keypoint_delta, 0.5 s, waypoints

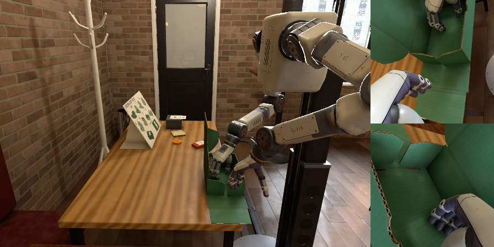R 173 596 999, 1 100 0, -81 1 -59, 48, tips 15 16 124, 21 80 125, 4 78 125, -13 77 122, -27 80 109. L 225 485 715, 12 98 -17, 61 -20 -76, 96, tips 15 12 123, 21 -106 124, 4 -106 125, -13 -107 122, -28 -104 102. Base. Camera 1413, 0 33 95, 100 0 0

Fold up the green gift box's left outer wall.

R498516499499497500519502515t501508499i499496500m500498500r500499500l500500500 L497501499501499501501500501t500500500i500500500m500501500r500501500l500500500 B500500500
